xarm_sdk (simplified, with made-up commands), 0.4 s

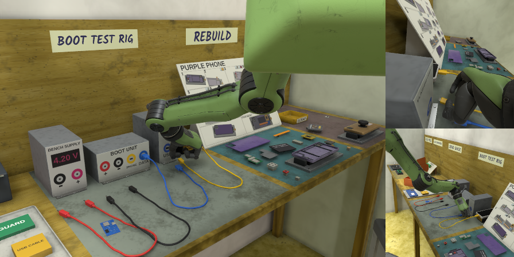R 327 -606 18, 24 -33 -91, -82 -57 -2, 8, tips 17 30 106, 18 63 108, 6 43 74, -10 40 66. Base. Camera 119 303 426, 18 -93 -32, -98 -19 0
arm.set_servo_cartesian([327.0, -606.2, 18.2, -179.0, -24.0, -55.6])
arm.set_gripper_position(71)
arm.move_thumb(17.3, 30.3, 106.1)
arm.move_index(17.9, 63.3, 108.0)
arm.move_middle(6.0, 43.4, 74.1)
arm.move_ring(-10.1, 40.2, 66.3)
base.move(0.0, 0.0, 0.0)

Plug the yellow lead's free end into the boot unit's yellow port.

arm.set_servo_cartesian([320.0, -596.0, -6.7, -179.1, -20.5, -55.3])
arm.set_gripper_position(68)
arm.move_thumb(18.1, 30.6, 106.2)
arm.move_index(17.9, 63.4, 107.9)
arm.move_middle(5.7, 43.9, 73.3)
arm.move_ring(-10.1, 39.6, 65.4)
base.move(-0.1, 0.0, 0.0)
